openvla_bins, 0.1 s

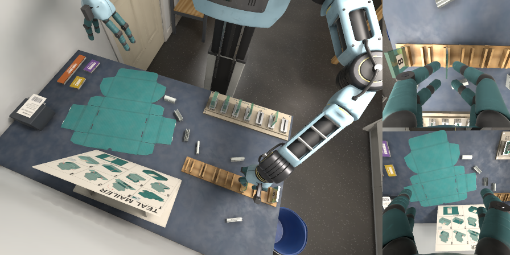R -260 -291 602, -2 43 90, 94 32 -14, 112, tips 19 -66 131, 19 66 131, -19 66 131, -19 -66 131. L 225 201 697, -2 43 90, -94 -31 13, 19, tips 19 18 131, 19 -17 131, -19 -17 131, -19 17 131. Base. Camera 830, 2 -43 -90

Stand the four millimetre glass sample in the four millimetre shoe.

128 128 128 128 128 128 255 128 128 128 128 128 128 128 128 128 128 128 128 127 130 132 128 128 128 45 128 128 128 128 128 128 128 128 128 128 128 128 128 128 128
